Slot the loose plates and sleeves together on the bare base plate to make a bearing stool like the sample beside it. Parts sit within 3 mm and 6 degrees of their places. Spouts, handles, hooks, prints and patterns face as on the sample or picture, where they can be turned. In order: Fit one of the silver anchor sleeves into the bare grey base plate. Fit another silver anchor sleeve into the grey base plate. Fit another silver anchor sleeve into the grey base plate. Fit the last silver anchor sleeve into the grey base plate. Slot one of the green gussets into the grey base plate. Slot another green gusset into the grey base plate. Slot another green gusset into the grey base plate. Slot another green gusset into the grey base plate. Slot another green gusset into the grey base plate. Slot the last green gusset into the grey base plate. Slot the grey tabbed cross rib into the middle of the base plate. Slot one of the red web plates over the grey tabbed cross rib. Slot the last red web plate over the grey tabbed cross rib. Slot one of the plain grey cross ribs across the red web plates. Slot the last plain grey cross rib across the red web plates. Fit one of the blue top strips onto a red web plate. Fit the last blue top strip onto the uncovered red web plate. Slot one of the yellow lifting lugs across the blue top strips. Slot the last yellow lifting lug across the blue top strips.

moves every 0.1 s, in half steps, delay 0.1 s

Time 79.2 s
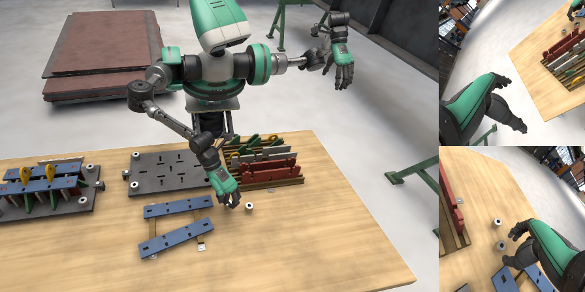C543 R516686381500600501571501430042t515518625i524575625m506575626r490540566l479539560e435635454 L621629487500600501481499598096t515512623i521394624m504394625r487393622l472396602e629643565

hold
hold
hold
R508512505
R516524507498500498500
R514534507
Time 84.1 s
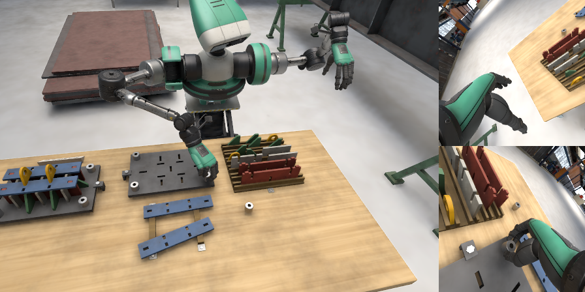C543 R498689409498600497572500430021t516528625i524564625m506564626r490542556l478542551e406633467 L621629487500600501481499598096t515512623i521394624m504394625r487393622l472396602e629643566

R500510500t499514496r499501499
R500508502
hold
hold
hold
R500500500
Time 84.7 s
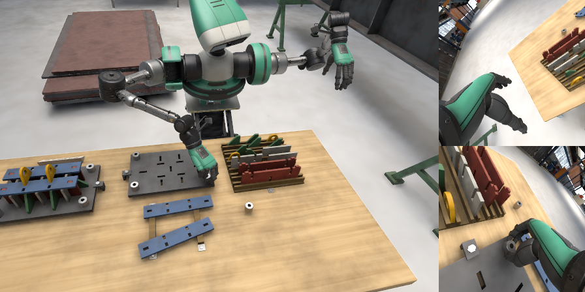C543 R498691409498600497572499430021t514528625i524564625m506564626r490543556l478542550e406634467 L621629487500600501481499598096t515512623i521394624m504394625r487393622l472396602e629643566

R500502500
R500504500
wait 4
Li501500500r500508501l500501501
Li502500500m501500500r500538496l502520507
Lm502500500r502562471l505552498
Li502500500r502552451l507562471
Lr503525452l505540452
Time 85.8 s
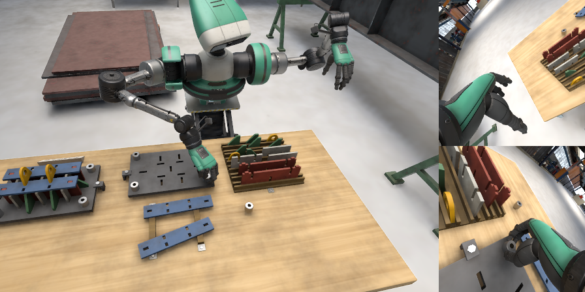C543 R498691409498600497572499430021t514528625i524564625m506564626r490543556l478542550e407634467 L621629487500600501481499598096t515512623i523395624m505394625r487435615l474422609e629643566

hold
Ll500499483
Ll501500498
Rt500507498i500497499m500496498 Lt500495501i500509501m500506500r500500499l500499498
R500502500t501500500i500499500m500499500 Lt500489501i500514501m500511500
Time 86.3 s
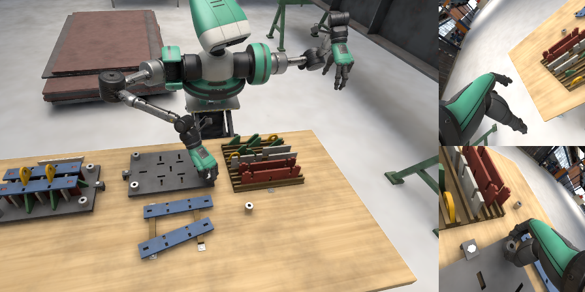C543 R498691409498600497572499430021t514528625i524564625m506564626r490543556l478542550e407634467 L621629487500600501481499598096t515512623i524395624m506394625r490460567l479462561e629643566

R500500500t500499500i500501500m500501500 Lt500489501i500513500m500512500
Rt500499500i500502500m500502500 Lt500487500i500511500m500512500
Rt500499500i500503500m500503500 Lt500488500i500512500m500512500
Rt500498500i500503500m500503500 Lt500487500i500512500m500512500
Rt500493500i500509501m500509500r500499504l500499503 Lt500488500i500506500m500512500
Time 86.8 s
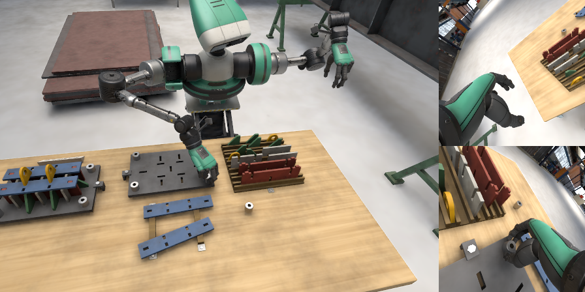C543 R498692409498600497572500430025t514526625i524566625m506566626r490543556l478542550e407634466 L621629487500600501481499598067t515495624i524415625m506412625r490460566l478461560e629643566

Ri500508500m500509499 Lt500491500i500505500m501505500
R500490502r500498507l501498506 Lt500497500m501505500
R500476502l501499503 Lt500498500m500503500
R500450500r500501503 Lt500495499i499503499m500505499r500499499l501500499
R500424500r500500502l500500502e502472504 Lt500499500i500501500m500501500r500499500l501500500
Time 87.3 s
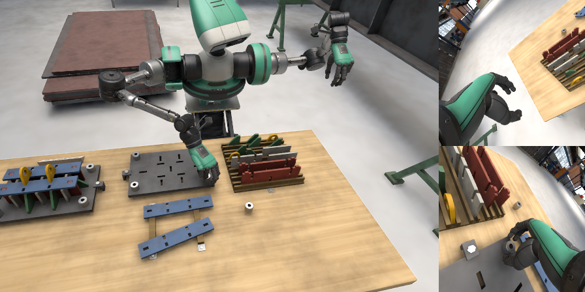C543 R498690409498600497572500430041t514519625i524575625m506576625r490541563l478540556e406633467 L621629487500600501481499598045t515483624i524424625m507423625r490460566l478461560e629643566

R498404500r500500502e499462508 Lt500495500i500503500m500503500r500500499
R494396500m500499500r500499503 Lt500501500i500499500m500499500r500500501
R488398501500506500500r500500501l501500502 Lt500501500i500499500m500499500
R482410501500518498500r500499501
R474420502502530498500
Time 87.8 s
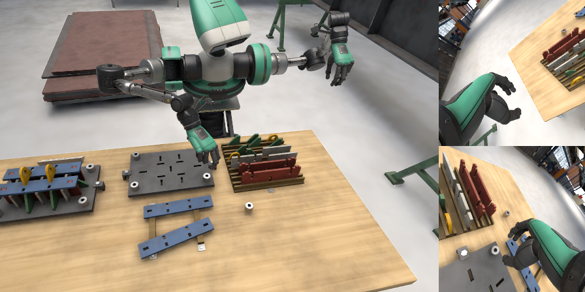C543 R497667409498600497571499430042t514519625i524575625m506575625r490541566l478539558e406626469 L621629487500600501481499598040t515481624i524425625m506425625r490460566l479461560e629643566

R468424504502536498500e497466516
R464422503502538498500
R462422503502538498500
R460420503502536500500
R462422503502536500500
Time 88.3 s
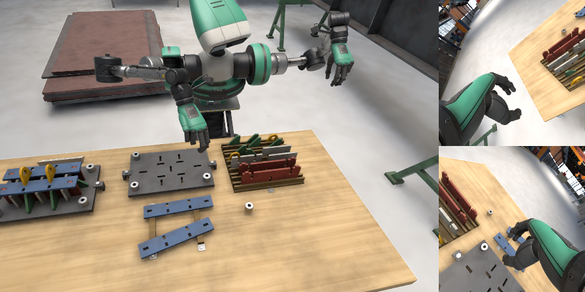C543 R488646410500600499545499411041t514519625i524575625m506575625r490540566l479539559e405617473 L621629487500600501481499598041t515481624i524425625m506425625r490460567l479461560e629643566

R468432504502536498500e507466513
R476448502502534498500
R482464501502524500500
R484472501
R488478501
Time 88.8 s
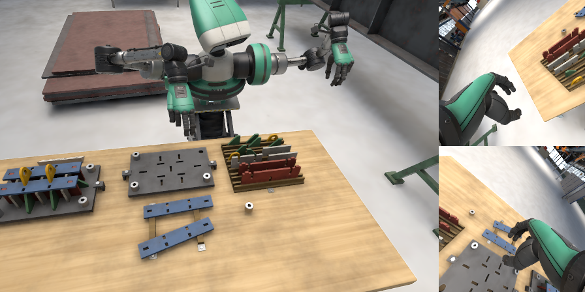C543 R481632411500600501520501402041t514519625i524575625m506575625r490540566l479539559e406611475 L621629487500600501481499598041t515481624i524425625m506425625r490460567l479461560e629643566

hold
R498496500
hold
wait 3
L502498500
L504498498498498502500
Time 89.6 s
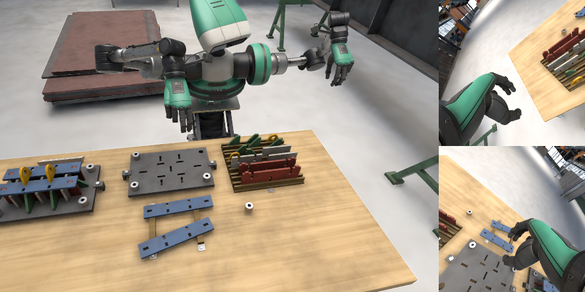C543 R480630411500600501520501402041t514519625i524575625m506575625r490540566l479539559e406611476 L621629487500600501481499598041t515481624i524425625m506425625r490460567l479461560e629643565

L508498497496498504500
L512496497494498504500
L514496497494498506500e502508500
L516496495492496505500e502512498
L519496493491496507500e502514500
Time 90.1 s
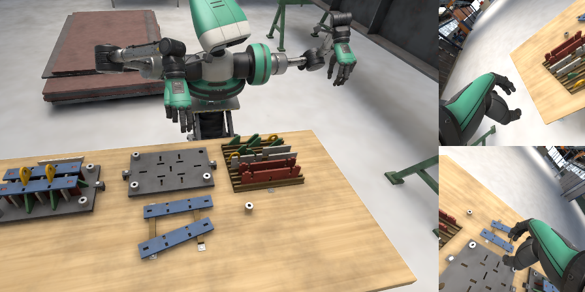C543 R480630411500600501520501402041t514519625i524575625m506575625r490540566l479539559e406611476 L623629486497600497480502598041t515481624i524425625m506425625r490460567l479461560e629644566

Re500498500 L521494493489496507500e500514498
L523494492489496509500e500514500
L525494490487494509500e498516498
L529498488487494511500e498520496
L529494486485496511500e498524494
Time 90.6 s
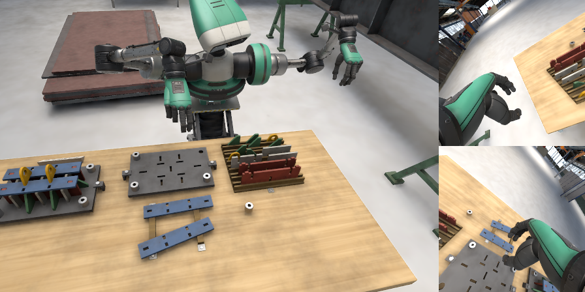C543 R480630411500600501520501402041t514519625i524575625m506575625r490540566l479539559e406612475 L629628484489599487475510596041t515481624i524425625m506425625r490460567l479461560e629649565

L531494484483496513500e501520490
L531496482483496513500e501522488
L532502478483496513500e501526482
L530492472481496513500e501522480
L530496472483496515500e499526482
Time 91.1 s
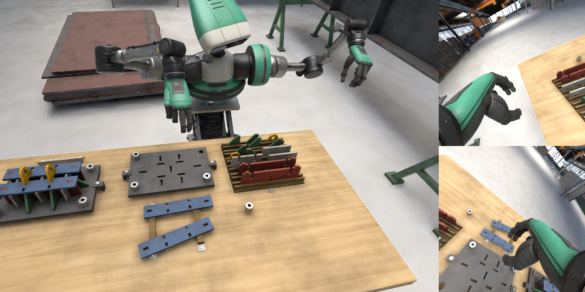C543 R480629411500600501520501402041t514519625i524575625m506575625r490540566l479539559e406611476 L636626478479594473470520593041t515481624i524425625m506425625r490460567l479461560e629654562

L530500470483498515500e500528478
L527496464481498513500e500524474
L523496457481498513500e500524470
L521492453481500513500e500520464
L518490449483502511500e501516460
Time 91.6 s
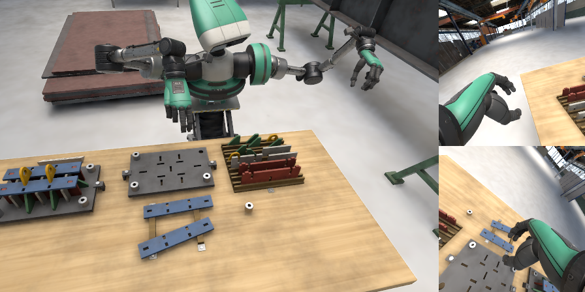C543 R480630411500600501520501402041t514519625i524575625m506575625r490540566l479539559e406611476 L642625468469585459466530589041t515481624i524425625m506425625r490460567l479461560e629659555

L514488447483502511500e501512456
L508486444483502509500e501510454
L500486438484504505500e499508452
L485494429486510493500e498508446
L462512417490522473500e494508437
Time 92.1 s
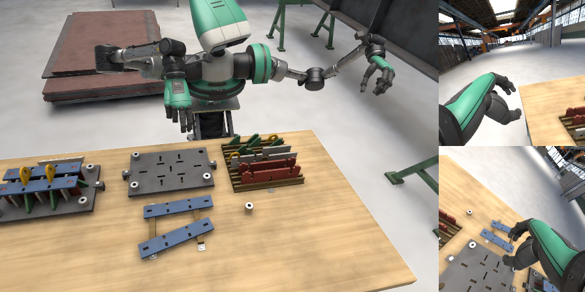C543 R480630411500600501520501402041t514519625i524575625m506575625r490540566l479539559e406611476 L644622453461577449466540585041t515481624i524425625m506425625r490460567l479461560e629661543

L432528409491534451500e489514429
L405534401490546439500e484512419
L383534396490554441500e476512408
L371534389491556459500e467508395
L366542376499548484500
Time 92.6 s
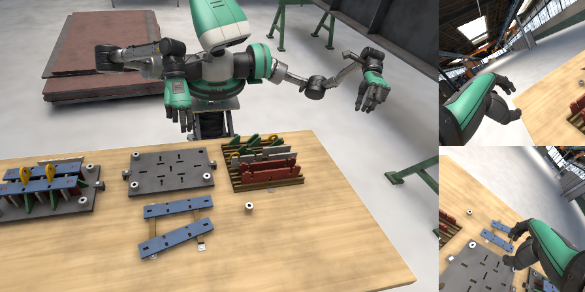C543 R480630411500600501520501402041t514519625i524575625m506575625r490540566l479539559e406611476 L627628432477585453511550586041t515481624i524425625m506425625r490460567l479461560e627663527

L361552366514536507500
L353558366525524518500e434484385
L344558375529518516500e427474395
L341552393530514508500e424464407
L340544411528510500500e422456416
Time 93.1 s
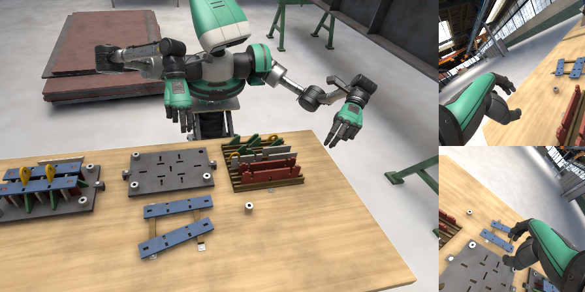C543 R480630411500600501520501402041t514519625i524575625m506575625r490540566l479539559e406611476 L587642399463590475538538584041t515481624i524425625m506425625r490460567l479461560e608658494

L347536429527506492500e421452426
L360530442523504486500e420450438
L375524455517502483500e424448447
L392518464513500481500e427450461
L407512476511498479500e430452469
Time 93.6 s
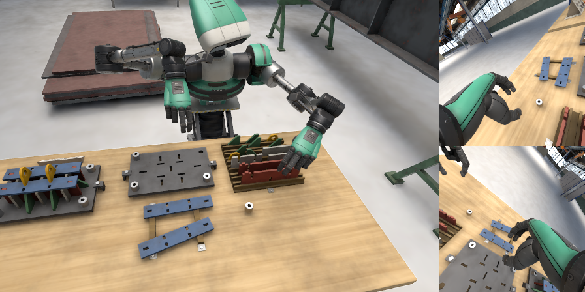C543 R480630411500600501520501402041t514519625i524575625m506575625r490540566l479539559e406611476 L555650384471596495545518587041t515481624i524425625m506425625r490460567l479461560e592647481

L423508481508496476500e435454477
L439504484506494478500e443458484
L451498487501494480500e451464489
L463498491501494482500e456470493
L472494492499496484500e464472498
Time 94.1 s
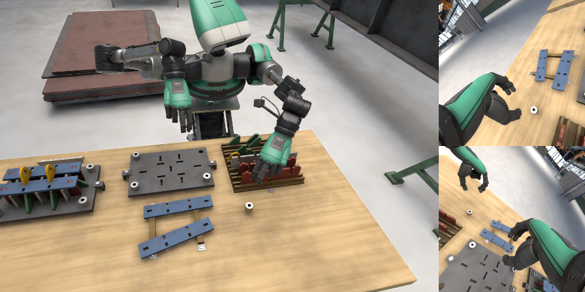C543 R480630411500600501520501402041t514519625i524575625m506575625r490540566l479539559e406611475 L538652379489599501544504590041t515481624i524425625m506425625r490460567l479461560e576636475

L480494495499496488500
L486496497499496492500
L492496497498498494500
L496498500
hold
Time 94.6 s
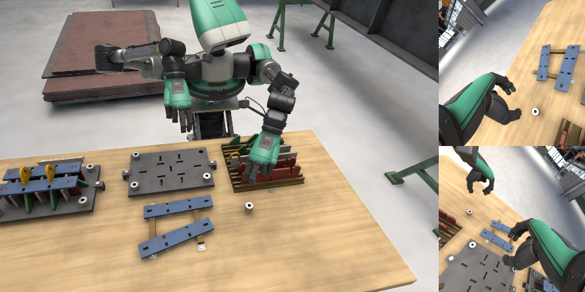C543 R480630411500600501520501402041t514519625i524575625m506575625r490540566l479539559e406611476 L533651378500600500541500591041t515481624i524425625m506425625r490460567l479461560e569631474

hold
L502516500
L504536500
L508566503
L508584503500498500500
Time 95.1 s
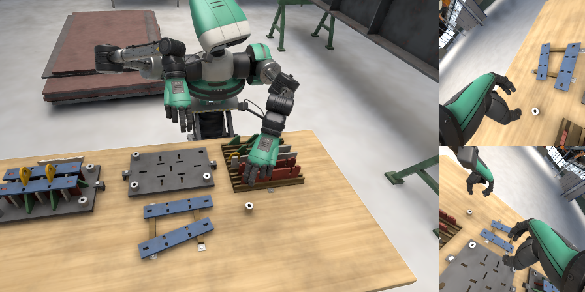C543 R480630411500600501520501402041t514519625i524575625m506575625r490540566l479539559e406611476 L533654378500600500542500591041t515481624i524425625m506425625r490460567l479461560e571633474

L510598503
L508602505
L508598505
L504586502e520540507
L504564500
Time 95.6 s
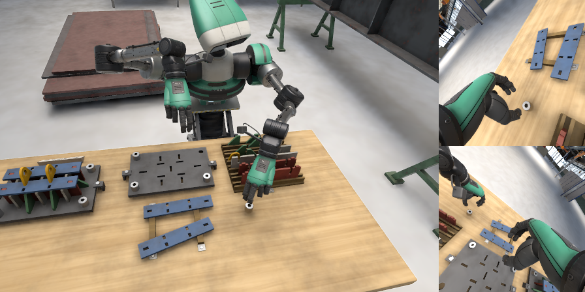C543 R480630411500600501520501402041t514519625i524575625m506575625r490540566l479539559e406611476 L536680379500600500541500591041t515481624i524425625m506425625r490460567l479461560e580650476

L502542500
L500520502
hold
hold
hold
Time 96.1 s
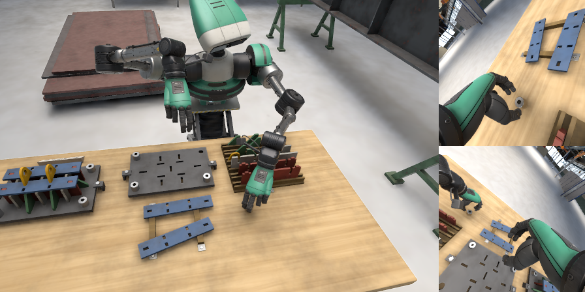C543 R480630411500600501520501402041t514519625i524575625m506575625r490540566l479539559e406611475 L536687379500600500541500591041t515481624i524425625m506425625r490460567l479461560e581652476

hold
L500516500
L498530500502500500500
L498540502
L498534500
L500522500
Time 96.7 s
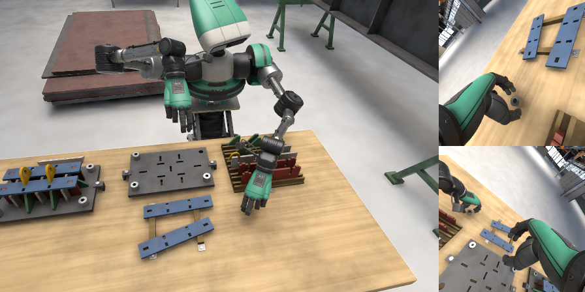C543 R480630411500600501520501402041t514519625i524575625m506575625r490540566l479539559e406611475 L536694379500600501541499591041t515481624i524425625m506425625r490460567l479461560e581655477

L500508502
hold
hold
L500498500
Lt500495500i500504500m500505500
L500500500
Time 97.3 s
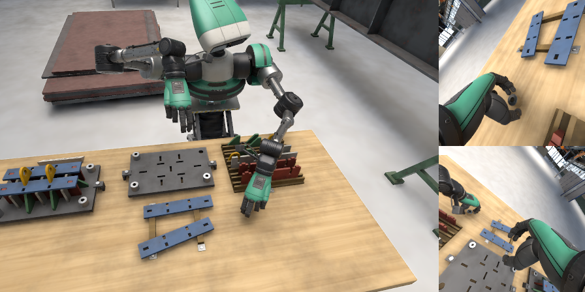C543 R480630411500600501520501402041t514519625i524575625m506575625r490540566l479539559e406611475 L536695379500600501541499591040t515480624i524426625m506426625r490460567l479461560e581656477

Li500505500m500505500
Lt500496500i500504500m500505500
L500500500i500504500m500505500
Lt500497500i500504500m500505500
Lt500496500i500504500m500505500
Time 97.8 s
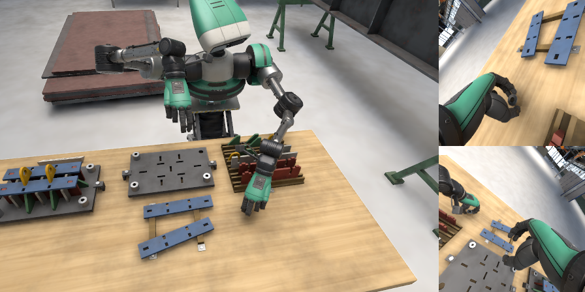C543 R480630411500600501520501402041t514519625i524575625m506575625r490540566l479539559e406611475 L536695379500600501541499591027t515474624i524432625m506433625r490460567l479461560e581656477

Li500504500m500501500
Lt500501500i500505500m500499500
Lt500498500i500501500m500502500r500500499
L500492500t500493498i499502499m500505498r500500498l500500499
L500482500t501490498r500500497l500500497
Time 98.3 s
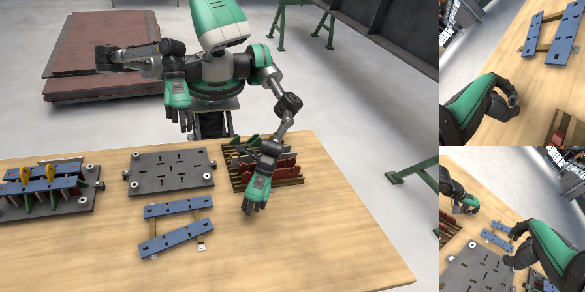C543 R480630411500600501520501402041t514519625i524575625m506575625r490540566l479539559e406611475 L536695379500600501541499591024t515474625i524436626m506435626r490460566l479461560e581656477

L500462500t501492498m500503499r500500497
L500440502t500492498i500503499m500504499r500500497l500500497
L500418502t500491498i500504499r500500497
L500400500t500490498i499505499m499506498r500500497l501499498
L495394508t501489497r500500497l501499498
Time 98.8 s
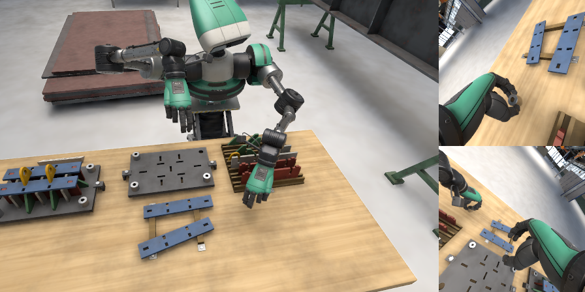C543 R480630411500600501520501402041t514519625i524575625m506575625r490540566l479539559e406611475 L536682379500600501541499591022t515472624i524435625m507435626r490460561l479460556e580651476

L487396521500502500500t501488497i499506498m500507497r500500497l500499498e500448500
L471422544500510500500l500500498e518468505
L455460569500518500500r499499498l500500498e535496512
L444496588500524500500l500499498
L437508594500526500500
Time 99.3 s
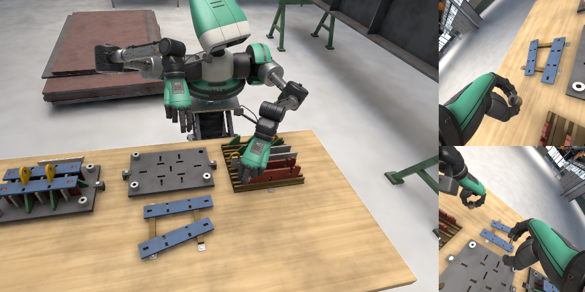C543 R480630411500600501520501402041t514519625i524575625m506575625r490540566l479539559e406611475 L529664389500600500548500588021t515472624i524436625m507436625r490459558l479459552e583643476

L437514596502526500500r500499499
L435516596502526500500
L435516596502526500500
L435516596502526500500r500499499e512516507
L435516596502524500500e508514507
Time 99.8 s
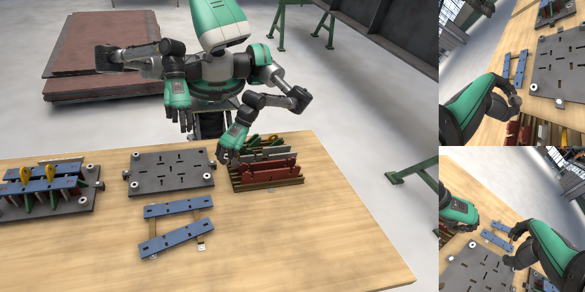C543 R480630411500600501520501402041t514519625i524575625m506575625r490540566l479539559e406611476 L513668413501600500566499575021t515472624i524436625m507436625r490458557l478458551e590650480

L435514596502524500500e502514502
L435514596502526502500e496516500
L435516596502526502500
L442520588500524500500
L448532579500522500500
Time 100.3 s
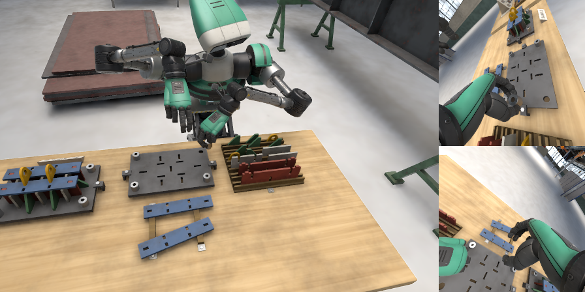C543 R480630411500600501520501402041t514519625i524575625m506575625r490540566l479539559e406611476 L497671436500600500581500559021t515472624i524436625m507436625r490458556l478458551e590653480

L462546559502516500500
L476558534
L489558515
L498542506
L502524502
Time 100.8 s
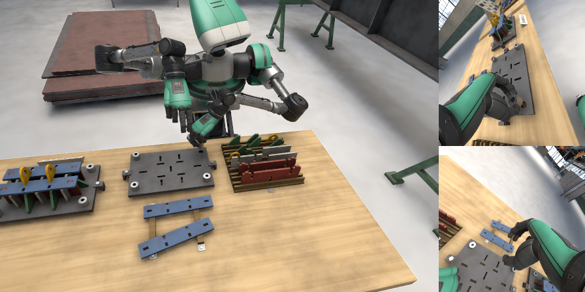C543 R480630411500600501520501402041t514519625i524575625m506575625r490540566l479539559e406611476 L490684447501600501586499552021t515472624i524436625m507436625r490458556l478458551e588660481

hold
hold
hold
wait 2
L500504500498500502500
L502508500
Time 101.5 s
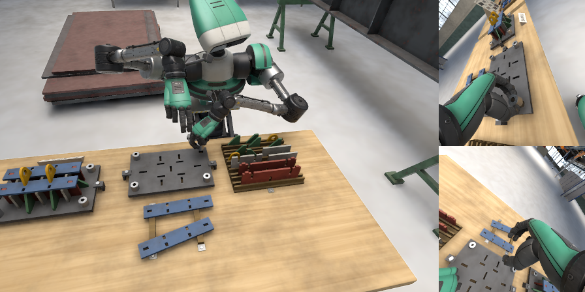C543 R480630411500600501520501402041t514519625i524575625m506575625r490540566l479539559e406611476 L490686447500600501586499552021t515472624i524436625m507436625r490458556l478458551e589662481

L504510500498500504500
L504508500
hold
hold
hold
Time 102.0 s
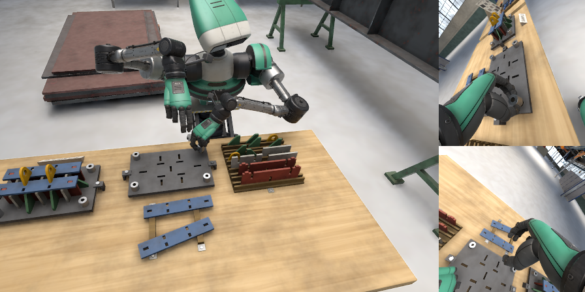C543 R480630411500600501520501402041t514519625i524575625m506575625r490540566l479539559e406611476 L491688447498600499586502552021t515472624i524436625m507436625r490458556l478458551e590663483

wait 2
L500502500
L500506500
L500510502
L500510502
L500510500
L500510500
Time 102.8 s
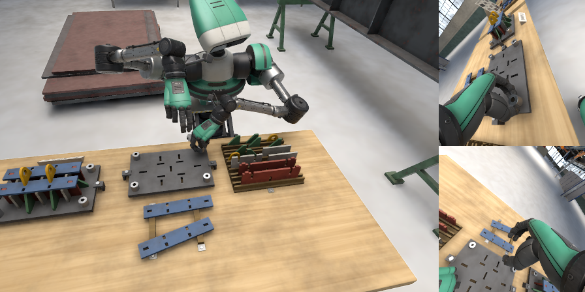C543 R480630411500600501520501402041t514519625i524575625m506575625r490540566l479539559e406611476 L491690447498600500586502552021t515472624i524436625m507436625r490458556l478458551e591664483

L500510500
hold
hold
Lt502488497m499505499r500499500
hold
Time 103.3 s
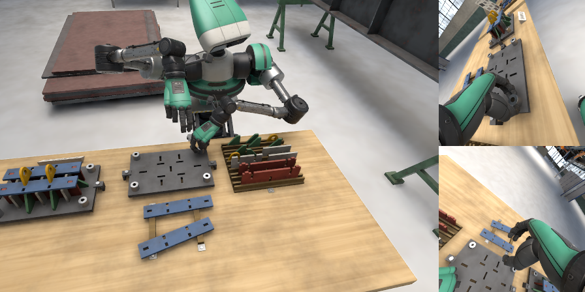C543 R480630411500600501520501402041t514519625i524575625m506575625r490540566l479539559e406611476 L491692447498600499586502552021t515472624i524436625m507436625r490458556l478458551e591665484

hold
Lt501493498i499504499m500503499
L500498500t500499500i500501500m501500500
Lt499501500i500499500m500499500
Lt500501500i500498500m500498500
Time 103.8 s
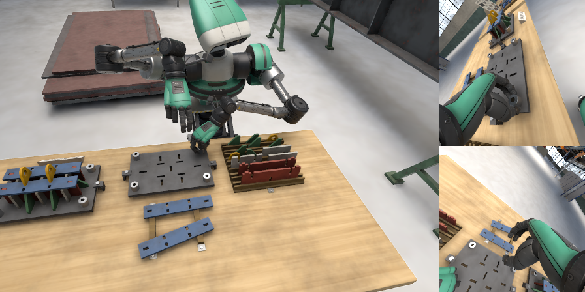C543 R480630411500600501520501402041t514519625i524575625m506575625r490540566l479539559e406611476 L491692447498600500586502552022t516473624i524435625m506436625r490457556l478458551e591665484

Lt500501500i500498500m500498500
Lt500502500i500497500m500497500
Lt500507500i500493500m500492500r500502502l500501501
L500498500i500493500m500491500r500501504l501503503
L500486500t499505500i500494500r500501504l500502505
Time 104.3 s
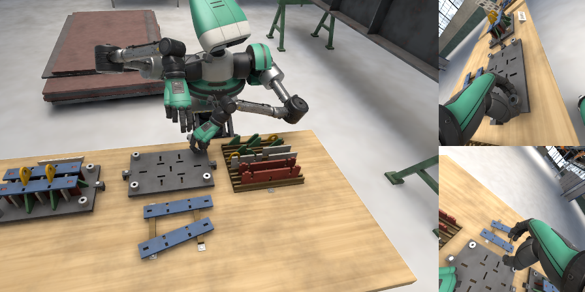C543 R480630411500600501520501402041t514519625i524575625m506575625r490540566l479539559e406611476 L491692447498600500586502552031t516476624i524431625m506431626r490458557l478459551e591665484

L500472500r500501507l500501503e500480494
L500454502l500500502
L500448502r500501504l501500502
L500462502
L500484500r500500501l500500502
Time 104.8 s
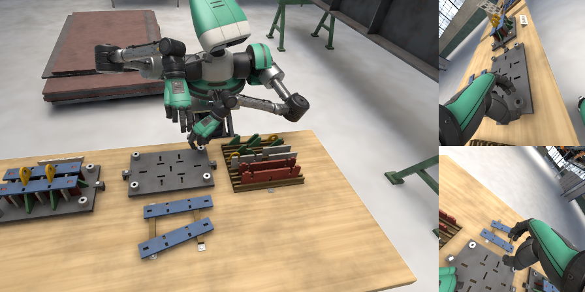C543 R480630411500600501520501402041t514519625i524575625m506575625r490540566l479539559e406611476 L491684447498600499586502552042t515481624i524425625m506425626r490460565l479461556e590661482

Ll500500502
hold
hold
R500494502 L500496500l500500501
R500484502e503502492 L500486502e498498506
